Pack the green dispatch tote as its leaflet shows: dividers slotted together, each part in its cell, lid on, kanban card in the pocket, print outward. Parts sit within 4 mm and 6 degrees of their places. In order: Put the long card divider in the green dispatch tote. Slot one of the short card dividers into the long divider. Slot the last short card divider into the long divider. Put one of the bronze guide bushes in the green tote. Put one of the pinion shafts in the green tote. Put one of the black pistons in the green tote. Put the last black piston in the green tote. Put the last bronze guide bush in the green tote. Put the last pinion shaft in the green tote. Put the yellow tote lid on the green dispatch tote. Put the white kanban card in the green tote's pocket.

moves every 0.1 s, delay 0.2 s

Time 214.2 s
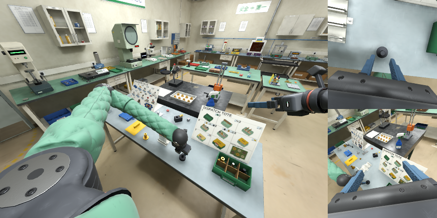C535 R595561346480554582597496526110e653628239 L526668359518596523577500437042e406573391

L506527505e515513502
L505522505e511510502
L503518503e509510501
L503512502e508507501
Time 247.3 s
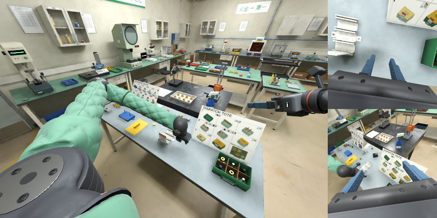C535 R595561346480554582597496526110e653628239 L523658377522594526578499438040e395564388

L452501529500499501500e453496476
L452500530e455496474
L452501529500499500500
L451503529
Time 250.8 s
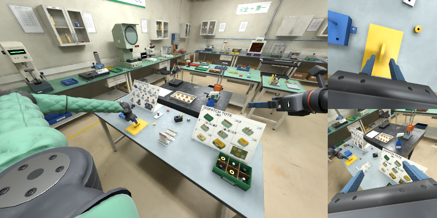C535 R596561347480554582597496526110e655628239 L428674440519595527582500443040e339562344

L504519504
L503515503
L503511502
L502504501500500500500
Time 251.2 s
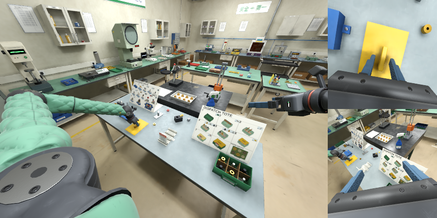C535 R596561346480554582597496526110e655628238 L429684442519595527582500443040e344564349

hold
hold
L500498498500500500460
hold
hold
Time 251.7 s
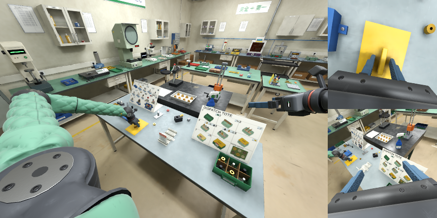C535 R596561346480554582597496526110e655628238 L430686443519595526582500443040e346564352

hold
hold
hold
L500495499
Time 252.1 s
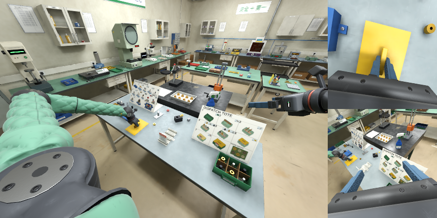C535 R596561346480554582597496526110e655628238 L430687443519595526582500443013e346564352

L501481499
L503464497
L510453492500502500500
L520450486500505500500
L531457479500509500500
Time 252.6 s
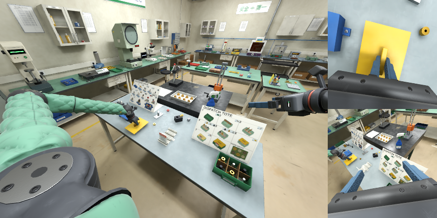C535 R596561346480554582597496526110e655628238 L431680442519595526582500443013e344563349

L540468474500511500500
L547476470500512500500
L548482469500513500500
L548486468500513499500
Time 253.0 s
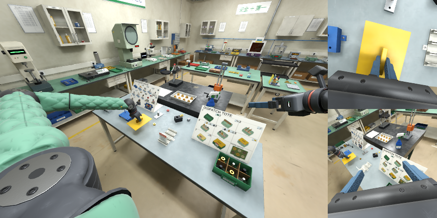C535 R596561346480554582597496526110e655628239 L442663436521595525575500434013e341561347

L548488468500513499500
L548490467500513500500e520502524
L550492466499513500500e525501528
L550494467500513500500
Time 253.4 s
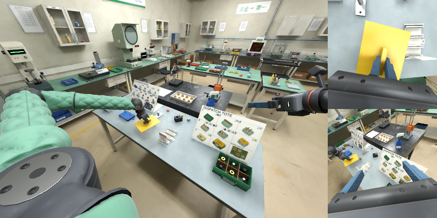C535 R596561346480554582597496526110e655628238 L465657421526594520559500420013e347562353

L548497467500513500500
L549498466500514500500
L549498466499513499500
L549500467500513499500e539504531
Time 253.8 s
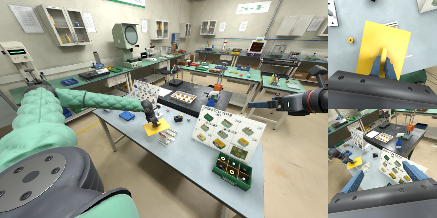C535 R595561346480554582597496526110e654628239 L483655409529595515545500411013e354563361

L549501467500513500500e542503532
L548501467500513500500e544503531
L548502466500513500500
L548502467500513499500
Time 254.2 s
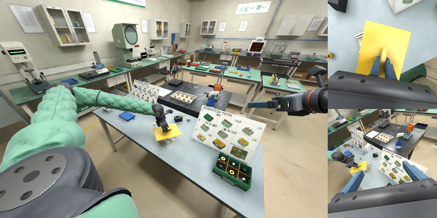C535 R595561346480554582597496526110e654628239 L503656396531595509527500404013e368564372

L548503467500513499500
L548503467500513500500e554507526
L548502467500512500500e555506524
L548502466500513500500e557505522
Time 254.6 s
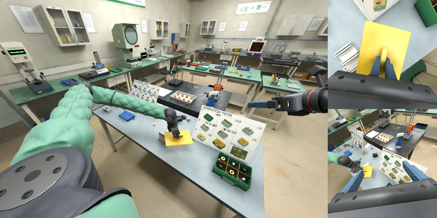C535 R595561346480554582597496526110e654628239 L524658382533595503508500400013e385567383

L548503466500513500500e559508519
L547503468500513500500e560509516
L548502467500513499500e560510513
L548502466500513499500e561508511
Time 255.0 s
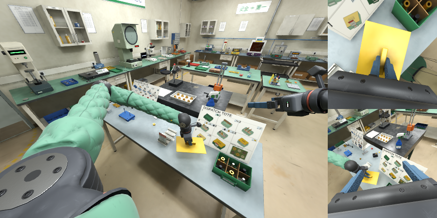C535 R595561346480554582597496526110e653628239 L544660369532595496490500401013e408569392

L548502467500512499500e562508508
L547503467500512500500e563508505
L547502467500513500500e563508502
L546503467500513500500e561509499
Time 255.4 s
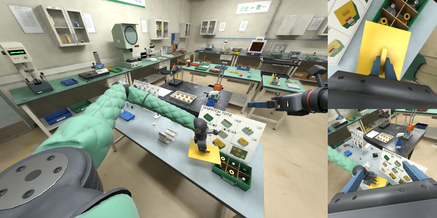C535 R594561346480554582597496526110e653628239 L564662356531594490471500404013e432572397

L547503467500513499500e561510496
L545503469500512499500e557509494
L542502471500511499500
L533501477500509500500
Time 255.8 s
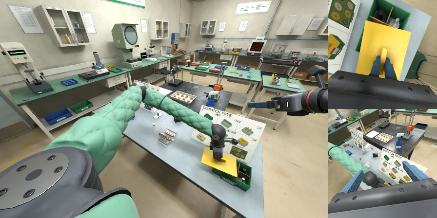C535 R594561346480554582597496526110e653628239 L586664341528594484451499413013e463575397

L523500483500507500500
L511498491
L502498497
hold
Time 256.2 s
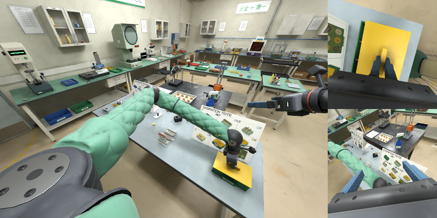C535 R594561346480554582597496526110e652628239 L599665332526595480441499419013e475577394

hold
hold
hold
L498499500
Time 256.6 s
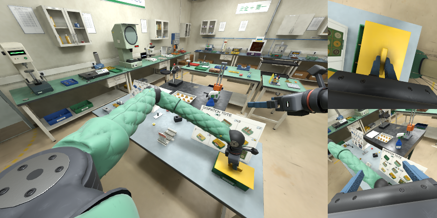C535 R594561346480554582597496526110e653628239 L599665332526594480441499419013e475577394

L498499501
hold
L498498500
hold
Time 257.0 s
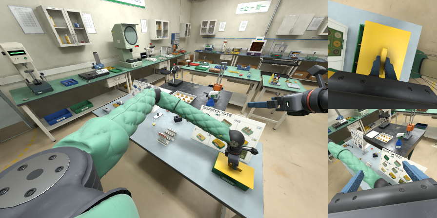C535 R594561346480554582597496526110e653628239 L599665332526594480441499419013e475577394

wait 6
L499498500
L500499502
L501500504
L502500504
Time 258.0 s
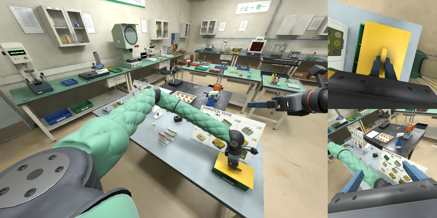C535 R594561346480554582597496526110e653628239 L599665332526594480441499419013e475577394

L502500503
L502500503
L501500504
L501500504
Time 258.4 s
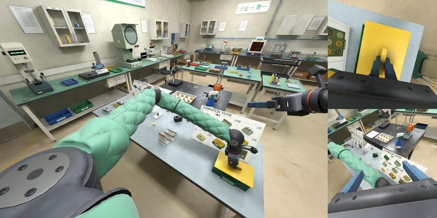C535 R594561346480554582597496526110e653628239 L600666334526594480441499419013e475578394

L501500504
L502501503
L501501503
L500502502
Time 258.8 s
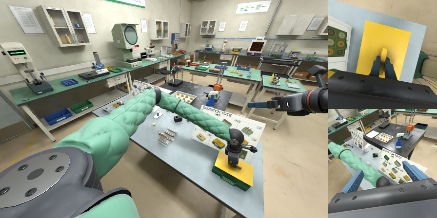C535 R594561346480554582597496526110e653628239 L601667336526594480441499419013e475578394

L500503502
L500504500
L499504500
L498504499
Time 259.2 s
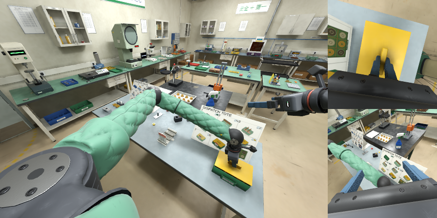C535 R594561346480554582597496526110e653628239 L602669337526594480441499419013e476579394

L498503500e506502498
L499503499e506502498
L499502499e505504498
Le504506498
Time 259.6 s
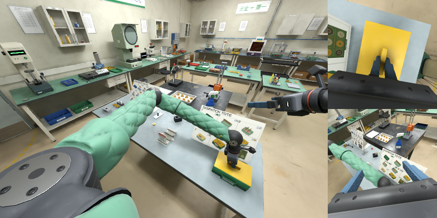C535 R594561346480554582597496526110e653628239 L602671337526595480441499419013e476580394

L498500500500500501500
hold
hold
L499498500500500500500
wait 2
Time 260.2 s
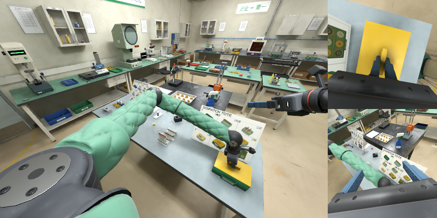C535 R594561346480554582597496526110e653628239 L602671337526595480441500419013e477580394

hold
L498498499500500500519
L498499499
hold
hold
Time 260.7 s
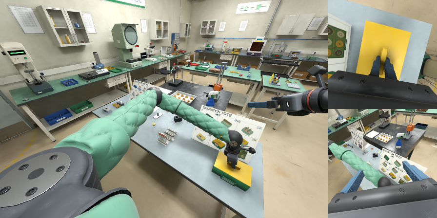C535 R594561346480554582597496526110e653628239 L602671337526595480441499419031e477580394

hold
L498489500
L497475500500500500492
L485471507
L468479516
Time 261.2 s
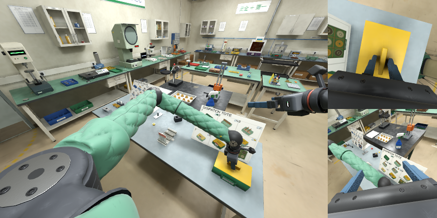C535 R594561346480554582597496526110e653628239 L602670337526595480441499419032e476579394

L454488524e455489509
L450494526500500501500e453492507
L450495527e451494505
L451496525
